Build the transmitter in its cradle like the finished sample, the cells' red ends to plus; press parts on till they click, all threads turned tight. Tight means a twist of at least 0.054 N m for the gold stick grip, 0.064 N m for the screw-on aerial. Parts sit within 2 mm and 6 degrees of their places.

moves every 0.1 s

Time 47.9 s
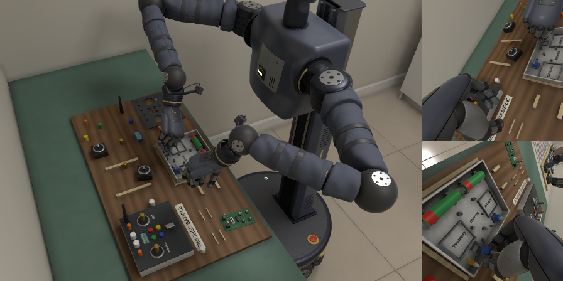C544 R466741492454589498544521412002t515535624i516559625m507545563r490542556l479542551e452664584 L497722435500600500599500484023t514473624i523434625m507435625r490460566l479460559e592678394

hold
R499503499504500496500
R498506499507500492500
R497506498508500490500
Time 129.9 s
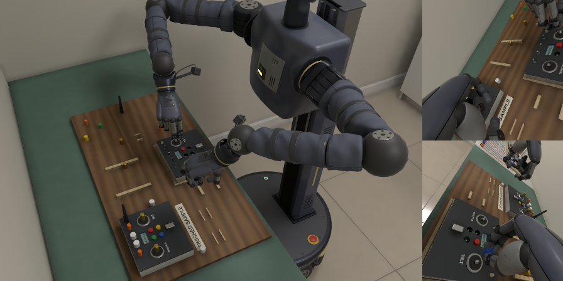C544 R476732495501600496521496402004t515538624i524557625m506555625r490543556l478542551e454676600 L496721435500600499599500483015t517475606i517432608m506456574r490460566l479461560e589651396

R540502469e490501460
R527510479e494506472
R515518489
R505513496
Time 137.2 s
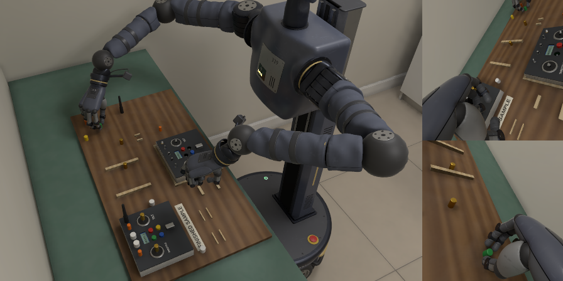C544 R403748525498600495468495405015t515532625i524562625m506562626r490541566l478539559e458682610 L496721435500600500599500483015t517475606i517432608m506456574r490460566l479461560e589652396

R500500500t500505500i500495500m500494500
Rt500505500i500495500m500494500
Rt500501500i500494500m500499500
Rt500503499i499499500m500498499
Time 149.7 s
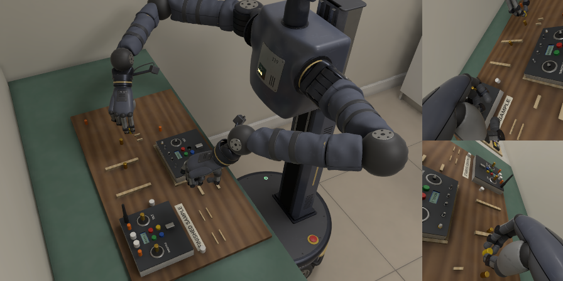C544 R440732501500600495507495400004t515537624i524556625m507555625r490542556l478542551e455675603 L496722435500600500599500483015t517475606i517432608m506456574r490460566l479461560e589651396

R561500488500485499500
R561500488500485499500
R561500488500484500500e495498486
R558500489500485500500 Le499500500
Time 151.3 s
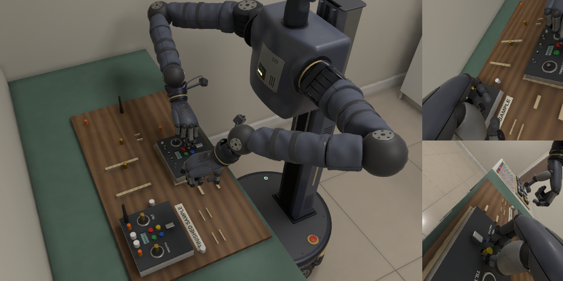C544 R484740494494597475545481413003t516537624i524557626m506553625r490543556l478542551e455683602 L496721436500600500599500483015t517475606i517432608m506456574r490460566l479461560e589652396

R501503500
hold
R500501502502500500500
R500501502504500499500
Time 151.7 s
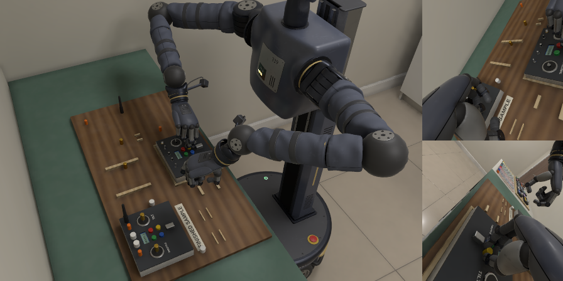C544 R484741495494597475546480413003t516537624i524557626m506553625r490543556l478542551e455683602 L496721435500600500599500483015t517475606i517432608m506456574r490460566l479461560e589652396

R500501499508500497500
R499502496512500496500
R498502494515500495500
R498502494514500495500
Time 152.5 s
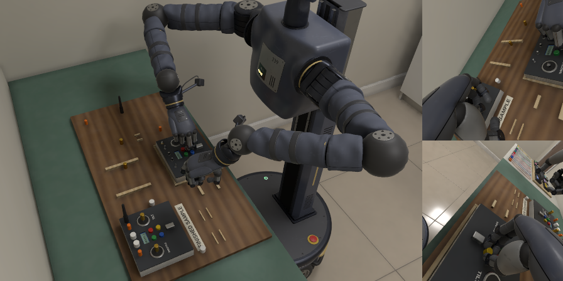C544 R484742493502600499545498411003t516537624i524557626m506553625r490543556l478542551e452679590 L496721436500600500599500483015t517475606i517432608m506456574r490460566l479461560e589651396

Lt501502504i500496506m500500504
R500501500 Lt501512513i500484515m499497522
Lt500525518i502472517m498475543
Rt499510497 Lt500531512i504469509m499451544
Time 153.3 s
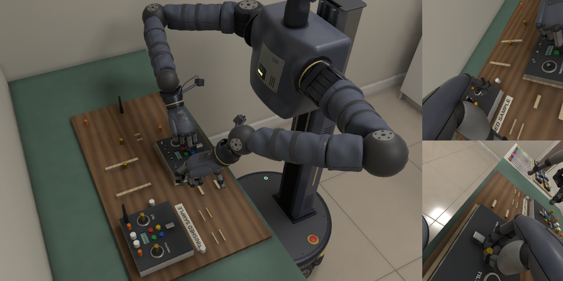C544 R484742493502600499545498411003t516537624i524557626m506554625r490543556l478542551e452679590 L496721435500600500599500483096t516511623i523395624m506398625r490460566l479461560e589651396

Li501499500m500496500
Rt500506498i499496498m500499499 L495502500500498500500t500489501i500507501m500509500
Rt500501500i500499500m500499500 L485506502500493500500i500512501m500512500e481500499
R499501500t500499500i500501500m500501500 L471511504500486501500t500488501i500511501m500511500e465505499
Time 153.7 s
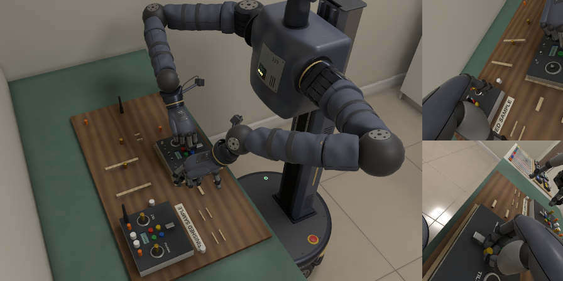C544 R484742493502600499545498411004t516537624i524558626m506554625r490543556l478542551e452679590 L495722435500600500599500486092t515506624i523400626m506399626r490460566l479461560e585651396

Rt500497500i500502500m500503500 L458517505500480502500t500488500i500506499m500511500e448508502
Rt500496500i499503500m500504500 L450520507500476502500t500488500i500507499m500512500e437507507
Rt500493500i499505500m500508500r500499502l500499501 L447520508500475503500t500488500i500509499m500512500e431507515
R500500501t499492500i500505499m500508500 L449519508499476503500t500488500i500510500m500512500
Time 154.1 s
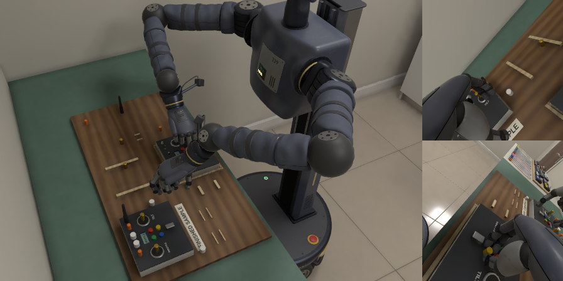C544 R484742493502600499545498411010t516535624i523561626m506559625r490543557l478541551e452679590 L473731438498600499598502521060t515490624i523413626m506416626r490460566l479461560e560654399

R500498501t499492500m500505500r500498506l501498505 L455518507499479502500t500489500i500511500m500512500
R500492501t499494500i500501499r500499504l500500504 L467517504499484502500t500491500i500512500m500512500
R499483501500501500500t499499500i500499500m501500500l500499503 L484518502499491502500t500492500i500512500m500506500
R493479507500506500500t500502500r500500502l500500502 L496515500t500498500i500505500m500505500
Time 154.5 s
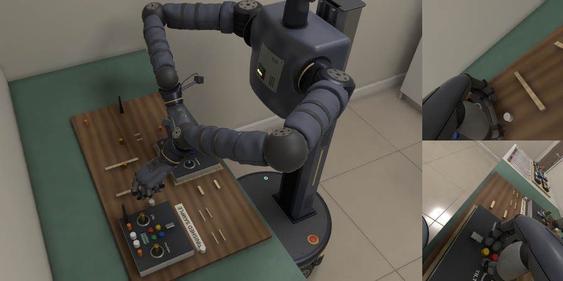C544 R483739494502600499544498410022t515527624i524564625m506564625r490541562l478540556e452678591 L459739440496600498590505544035t515478625i523427626m506429626r490460566l479461560e542660406

R483481520500514500500t500503500r500500502 Lt500497500i500505500
R473485531500521501500r500500502l501500502e511486543 L500501500t500498499i500502499m500503499
R466486538500526501500r500500502 Lt500498500i500502500m500501500
R464485541501528500500r500500502l500500502
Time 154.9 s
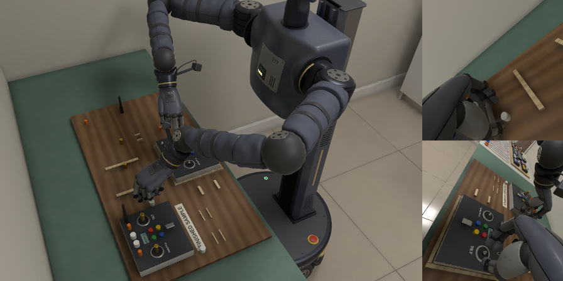C544 R472731506500600498516498401019t515530624i524563625m507564625r490541564l479539558e457672608 L459741440495600497590505544028t515475624i523431625m506432625r490460566l479461560e541661406

R464485541501529500500l500500501
R464485540501529500500l500500501
R464485539501528500500r500499501
R468487536501525500500
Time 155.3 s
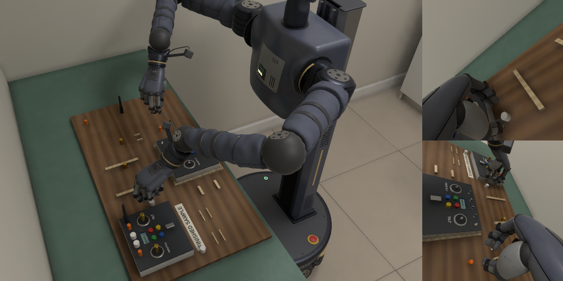C544 R456725523500600499473499404019t515530624i524563625m507564625r490541566l478539559e468671627 L459741440495600497590506544028t515475625i523431626m506432626r490460566l479461560e542661406

R475490528501519500500
R483493518501512500500e510494510
R492497507501506500500e503496503
hold
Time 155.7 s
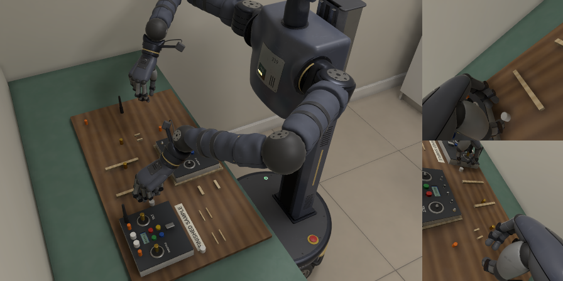C544 R448722532501600500454500411019t515530624i524563625m507564625r490540566l478539559e473670633 L459740440495600497590506544028t515475625i523431626m506432626r490460566l479461560e542661406

hold
hold
hold
L501508500
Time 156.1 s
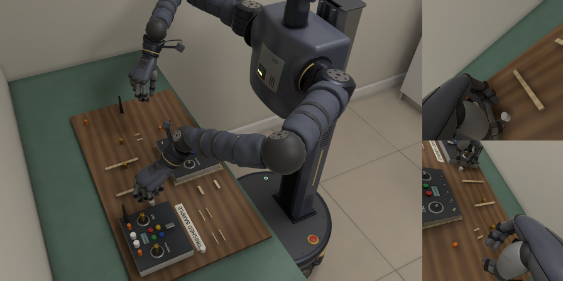C544 R449722532500600500454500411019t515530624i524563625m507564625r490540566l478539559e473670633 L459741440495600497590506544028t515475625i523431626m506432626r490460566l479461560e542661406

L501517500
L501520500e495509502
L500517500
L500510500
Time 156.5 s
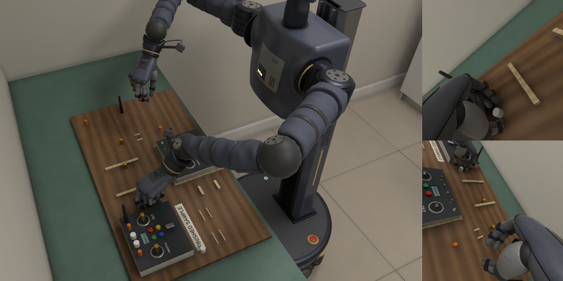C544 R449722532501600500454500411019t515530624i524563625m507564625r490540566l478539559e473670633 L459749440495600497590505544028t515475625i523431626m506432626r490460566l479461560e540665406

hold
hold
Lt500495500i500505500m500505500
Li500506500m500506500
Lt500495500i500506500m500506500
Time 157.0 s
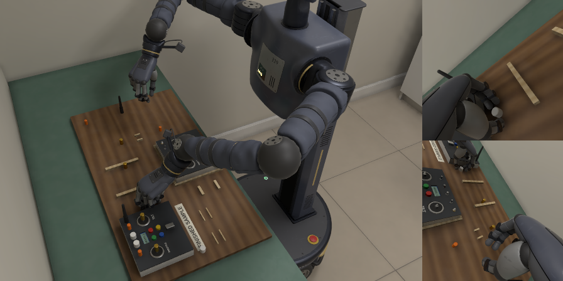C544 R449722532500600500454500411019t515530624i524563625m507564625r490540566l478539559e473670633 L459749440495600497590505544022t515472625i523435626m506436626r490460566l479461560e540665406

Lt500495500i500506500m500506500
Lt500495500i500506500m501506500
Lt500495500i500506500m501506500
Lt500495500i500506500m500506500
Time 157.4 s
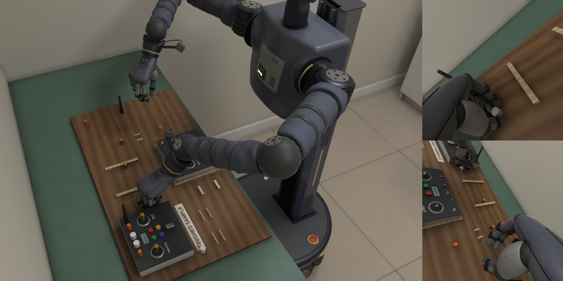C544 R449722532500600500454500411019t515530624i524563625m507564625r490540566l478539559e473670633 L459749440495600497590506544011t515467625i523441626m507442626r490460566l479461560e540665406

Lt500496499i500503499m500502499
Lt501489497i499505498m499504497r500499499l500499498
Lt501483494i499507497m499506496r500500497l501500497
Lt502481493i498508497m499508496
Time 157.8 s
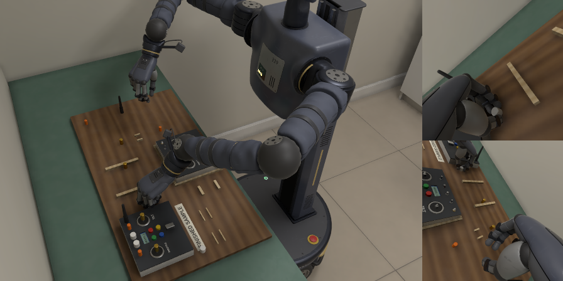C544 R449722532500600500454500411019t515530624i524563625m507564625r490540566l478539559e473670633 L459749440495600497590506544007t515466625i524443626m506444625r490460565l479461558e540665406

Li498510496m500509496r500500497l501500497
Lr500500497
Lr500500497l500500498
Lr500500497l500500498
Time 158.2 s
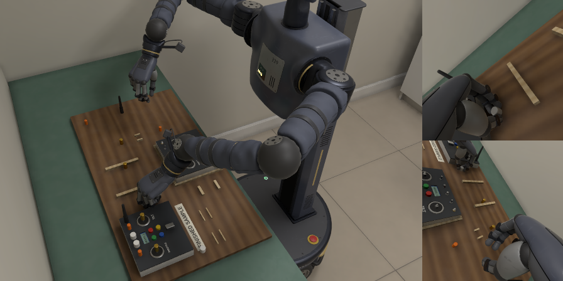C544 R449722532500600500454500411019t515530624i524563625m507564625r490540566l478539559e473670633 L459749440495600497590506544006t515465624i524443625m507444625r490460561l479461555e540665406

hold
L501498500r500499497l500499498
L501490502
L501482506
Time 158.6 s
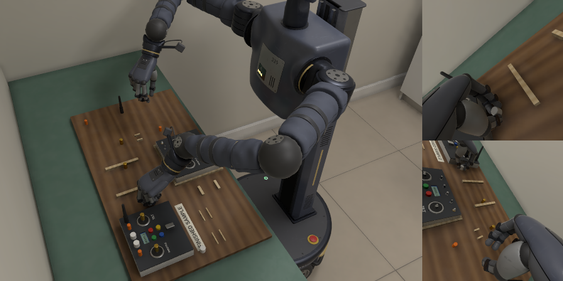C544 R449722532500600500454500411019t515530624i524563625m507564625r490540566l478539559e473670633 L459746441495600497590506544006t515465624i524443625m507444625r491459558l479460553e540665406

L504483519r499499499l500499499
L508487534e487491510
L509488544e480489516
L510487549r500499499l500499499
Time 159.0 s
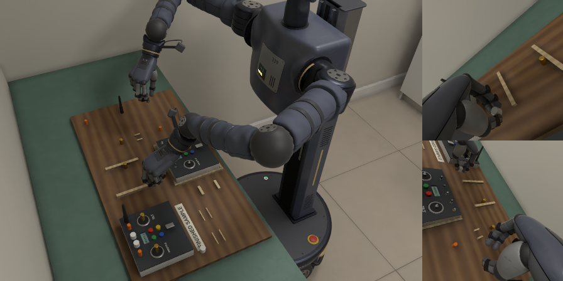C544 R449722532501600500454500411019t515530624i524563625m507564625r490540566l478539559e473670633 L462740456495600497590506544006t515465624i524443625m507444625r490459557l478459552e535660410

L511487551
L511487551
L511488549e474493527
L510490545e476493528
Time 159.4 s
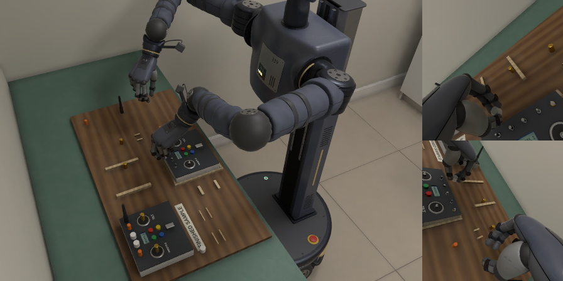C544 R449722532500600500454500411019t515530624i524563625m507564625r490540566l478539559e473670633 L467734478495600497590506544006t515465624i524443625m507444625r490458556l478458551e524658420

L507498533
L504506519
L501505507
L500502501
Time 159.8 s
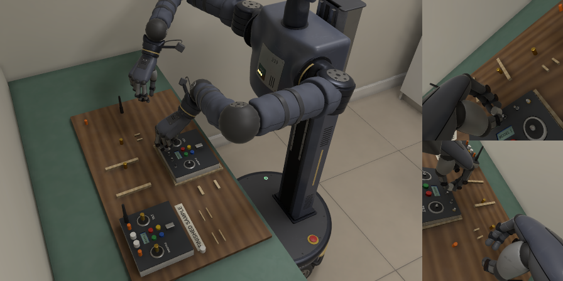C544 R449722532501600500454500411019t515530624i524563625m507564625r490540566l478539559e473670633 L468735485495600497590506544006t515465624i524443625m507444625r490458556l478458551e519659427

hold
hold
L501507500501500497500
L501513500502500496500
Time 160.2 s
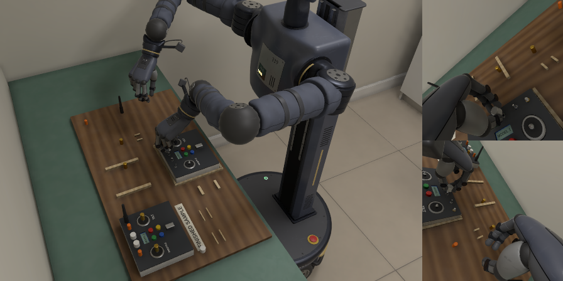C544 R449722532500600500454500411019t515530624i524563625m507564625r490540566l478539559e473670633 L468737485498600498590503544006t515465624i524443625m507444625r490458556l478458551e519659427

L501513499502500497500
L500510499
L501506500
hold
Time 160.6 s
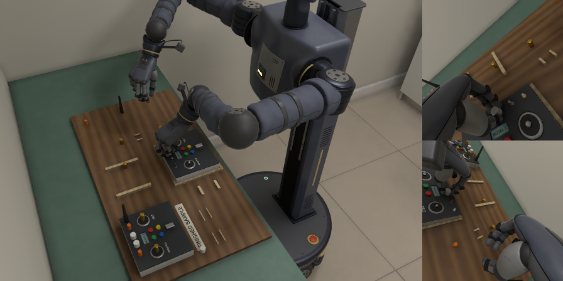C544 R449722532500600500454500411019t515530624i524563625m507564625r490540566l478539559e473670633 L468741485499600500590501544006t515465624i524443625m507444625r490458556l478458551e518663426

hold
Lt502487496i498508497m499507497r500499500
Lt501496499i499503499m500502499
L500500500t500501500i500499500m500499500r500501500
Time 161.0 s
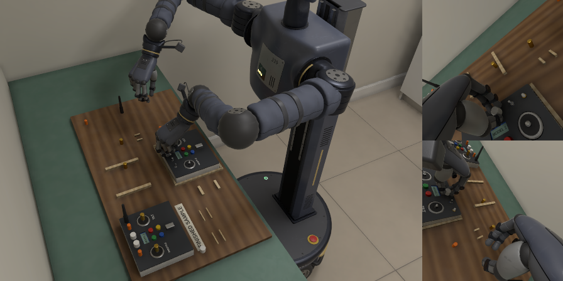C544 R449722532500600500454500411019t515530624i524563625m507564625r490540566l478539559e473670633 L469741485499600500590501544007t516466624i524442626m506444625r490457556l478458551e518663426

Lt500502500i500498500m500498500r500501500
Lt500503500i500497500m500497500
Lt500504500i500496500m500496500
Lt500506500i500493500m500491500r500500503l501502502
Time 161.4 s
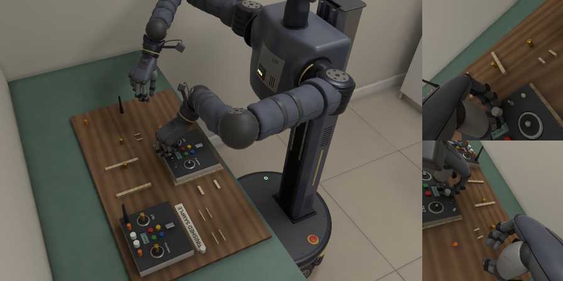C544 R449722532500600500454500411019t515530624i524563625m507564625r490540566l478539559e473670633 L469741485499600500590501544015t515469625i524439626m507440625r490458556l478458551e518663426

Lt500503500i500495500m500493500r500501504l501503503
Lm500496500r500501508l501502506
Lr500501506l500501505
hold
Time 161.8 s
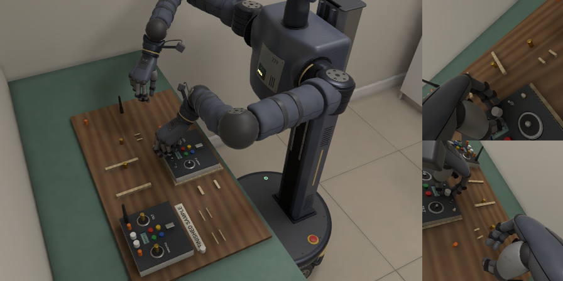C544 R449722532500600500454500411019t515530624i524563625m507564625r490540566l478539559e473670633 L469741485499600500590501544022t515472624i524434626m507434625r490460564l479461557e518663426

Lr500500502l500500502
Ll500500502
Lr500500501
hold
L500498500
L500495500
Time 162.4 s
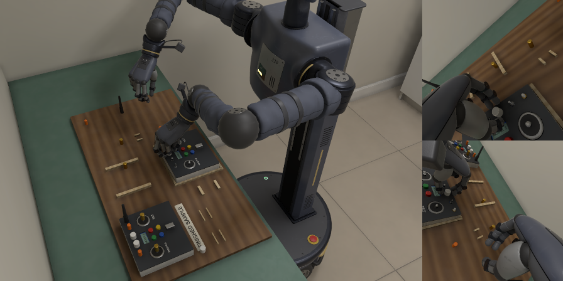C544 R449722532500600500454500411019t515530624i524563625m507564625r490540566l478539559e473670633 L468741485499600500590501544022t515472624i524434626m507434625r490460566l478461559e518663426

L501486497500501500500e504489498
L503481492500504500500t500503500i500497500m500497500e511483490
L508486477500513500500e527486473
R501500500 L514495460500521501500e547493454
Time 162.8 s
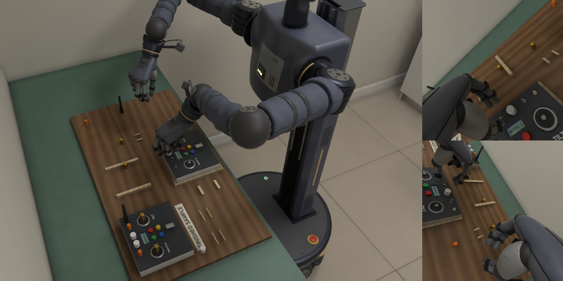C544 R448722532501600500454500411019t515530624i524563625m507564625r490540566l478539559e473670633 L471735479499600499595501531027t515474625i524432626m507432625r490460566l478461559e524657421

L518500448500527501500e563497448
L519501444500529501500e571497453
L519501446500529501500e570497464
L518501450500528500500e561492477
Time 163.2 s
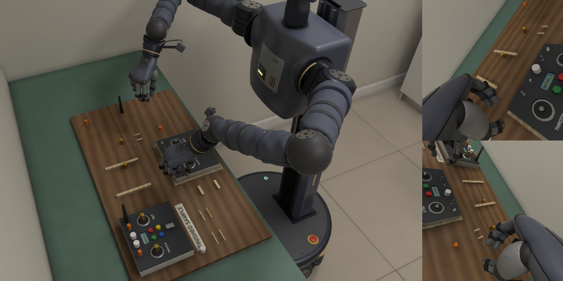C544 R449722532500600500454500411019t515530624i524563625m507564625r490540566l478539559e473670633 L479735455498600500599502489028t515475625i524432626m507431625r490460566l478461559e553655401

L514500459500523500500e545488488
L509500469501517501500e526483498
L507500474500514501500
L507500475499513500500e515494499
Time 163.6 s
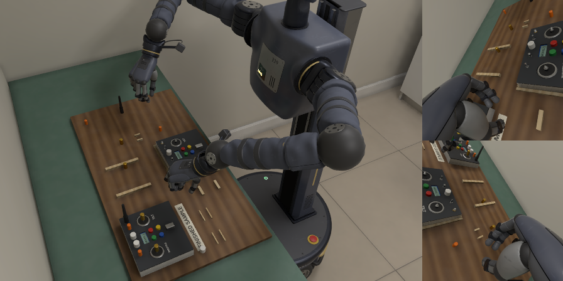C544 R449722532501600500454500411019t515530624i524563625m507564625r490540566l478539559e473670633 L483735441497600501593503465028t515475625i524432626m507431625r490460566l478461559e568649398

L508500475500513500500e521511493
L509501472500515500500e526529489
L510501470500517500500e528538489
L511501470500517500500e525536492
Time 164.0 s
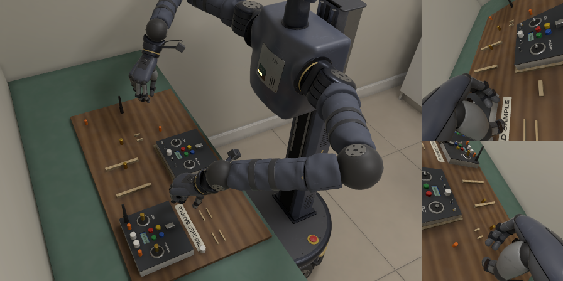C544 R449722532500600500454500411019t515530624i524563625m507564625r490540566l478539559e473670633 L488736429497600502583503445028t515475625i524432626m507431625r490460566l478461559e579659395

L512500465500520501500e519532495
L515501453500525501500e510524498
L517502447501528500500
L515500451501528501500
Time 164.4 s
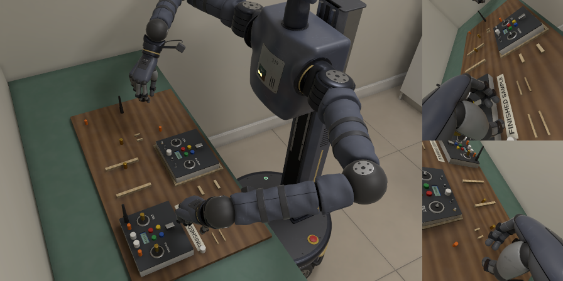C544 R449722532500600500454500411019t515530624i524563625m507564625r490540566l478539559e473671633 L495736408497600504558505419028t515475625i524432626m507431625r490460566l478461559e583670393

L511504463500522501500
L507512481500512500500
L502514494
hold
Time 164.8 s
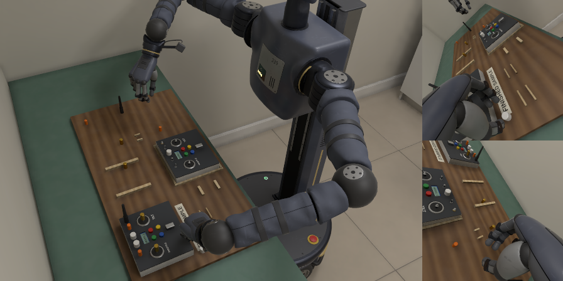C544 R449722532500600500454500411019t515530624i524563625m507564625r490540566l478539559e473670633 L497740401497600505544506411028t515475625i524432626m507431625r490460566l478461559e579673393

hold
hold
L501509500
L501518500499501500500
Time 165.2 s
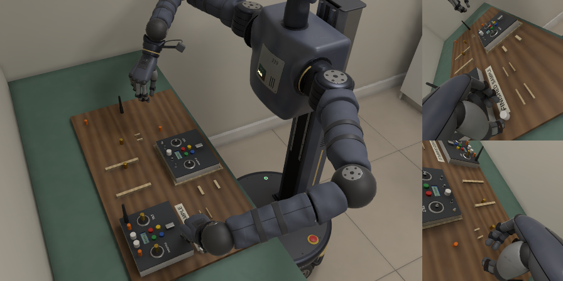C544 R449722532500600500454500411019t515530624i524563625m507564625r490540566l478539559e473670633 L497743401497600505544506411028t515475625i524432626m507431625r490460566l478461559e579674393

L501520500
L500517500500500500500t500495500i500506500m500505500e494503500
L500510500t500494500
Lt500494500i500507500m500505500
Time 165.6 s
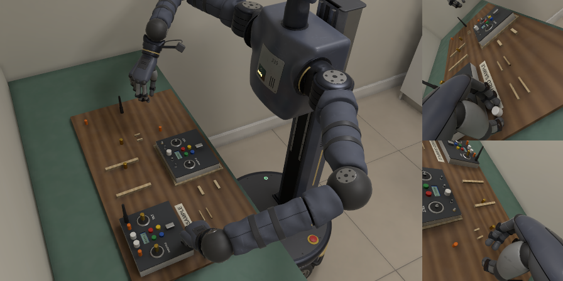C544 R449722532500600500454500411019t515530624i524563625m507564625r490540566l478539559e473670633 L497749401497600505544505410019t515470625i524437626m507436625r490460566l478461559e577676394

Lt500495500i500507500m500506500
Lt500495500i500507500m500505500
Lt499495500i500507500m500506500
Lt499500500i499502500m500506500
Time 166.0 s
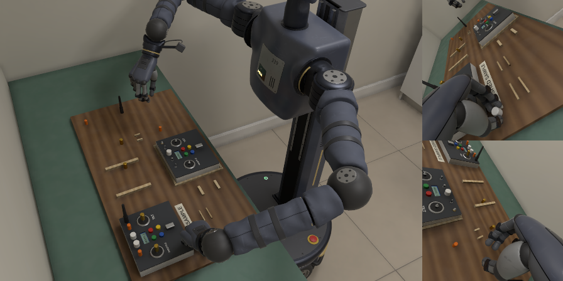C544 R449722532500600500454500411019t515530624i524563625m507564625r490540566l478539559e473670633 L497749401497600505544505410010t515467625i525442627m507442626r490460566l478461559e577676394

Li499501499m500506500
Lt501494498i499506498m500502499
Lt502485496i499508498m499502498r500500498l501500498
Lt502483495i499509498m499503497r500500497
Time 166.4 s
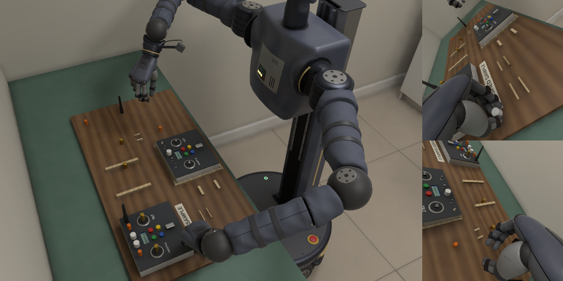C544 R449722532500600500454500411019t515530624i524563625m507564625r490540566l478539559e473670633 L497749401497600505544505410008t515467625i524444626m506443626r490460565l479461559e577676394

Ll501499497
Li498509497m500506497r500500497
Lt501487496r500500497l501500498
Ll500500498
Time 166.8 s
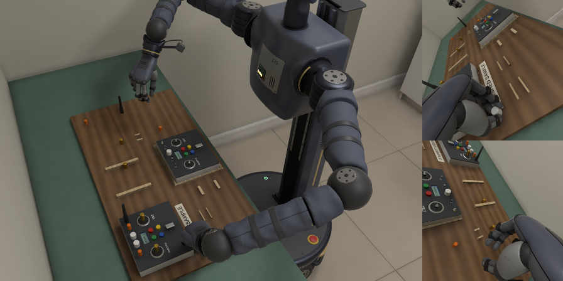C544 R449722532500600500454500411019t515530624i524563625m507564625r490540566l478539559e473670633 L497749401497600505544505410006t515465624i525444626m506443625r490460562l479460556e577676394

Lt501486495r500500497l500500498
Li497509496l500500498
Lt501485495r500499497l500499498
L500499501m500507497l500499498
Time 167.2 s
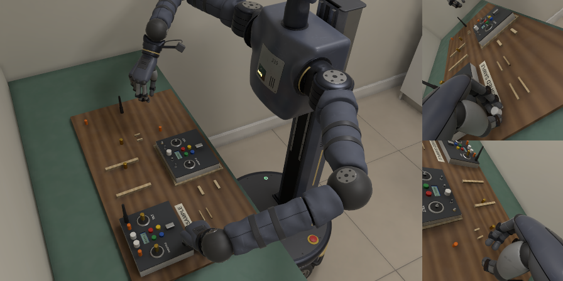C544 R449722532500600500454500411019t515530624i524563625m507564625r490540566l478539559e473670633 L497749401497600505544505410006t515465624i525445626m506443625r491459558l479460553e577676394

L499490504500498500500t502485495l500499498
L497481509500494500500i497510497r499499499
L492483525500485500500t502484495m499507497r499499499l500499499
L487490541500477500500
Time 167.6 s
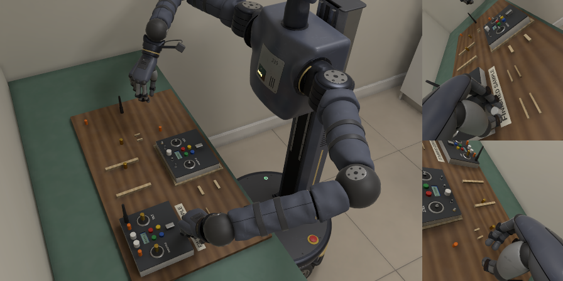C544 R449722532500600500454500411019t515530624i524563625m507564625r490540566l478539559e473670633 L495743409497600504558505418006t515465624i524444626m506443625r490458557l478459551e581673393

L485493546500474500500t502483494r500499499e510489500
L485493545500474500500t502482494i497511496m500508497e500481501
L487493542500476500500i497511495r500499499
L489494535500480500500
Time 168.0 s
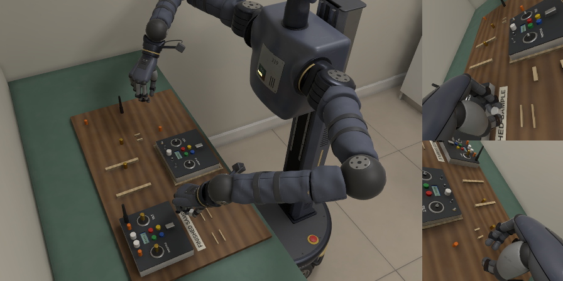C544 R449722532501600500454500411019t515530624i524563625m507564625r490540566l478539559e473670633 L489740427496600502583504444006t515465624i524444626m506444625r490457556l478458551e582667394

L490495530501482501500
L491496528501483500500e485488502
L492496529501483500500e483498502
L490496530500482500500e483509500
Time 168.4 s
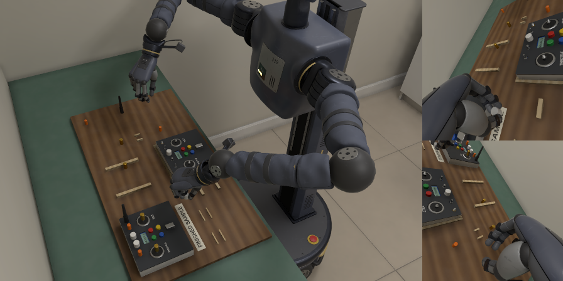C544 R449722532500600500454500411019t515530624i524563625m507564625r490540566l478539559e473670633 L485738440496600501594505467006t515465624i524444626m507444625r490457556l478458551e575662394

L489495532500481500500e477519502
L488495533500480500500e472521503
L486494540500476500500e455518510
L482492550500470501500e434513521
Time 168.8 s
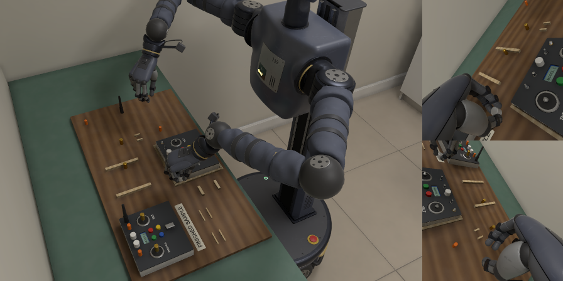C544 R449722532500600500454500411019t515530624i524563625m507564625r490540566l478539559e473670633 L479736457496600500600504500006t515465624i524444626m507444625r490457556l478458551e562669396

L480491555500467501500e420508535
L481492555500468500500e419504547
L486498542499475500500e438504543
L493506526499484500500e463507530
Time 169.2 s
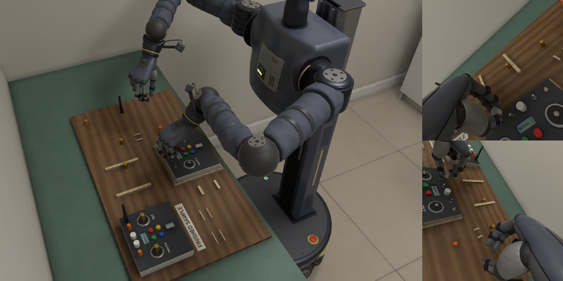C544 R448722532501600500454500411019t515530624i524563625m507564625r490540566l478539559e473670633 L472734476496600498593505537006t515465624i524444626m507444625r490457556l478458551e530672413

L497506512500492501500
hold
hold
hold
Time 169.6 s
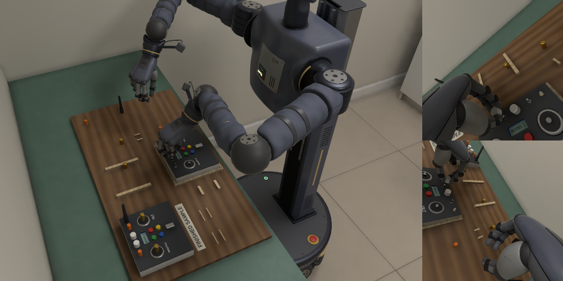C544 R449722532500600500454500411019t515530624i524563625m507564625r490540566l478539559e473670633 L471735479495600497590506544006t515465624i524444626m507444625r490457556l478458551e526674417

L501507500501500498500
L501513500502500497500
L501514500
L501511500
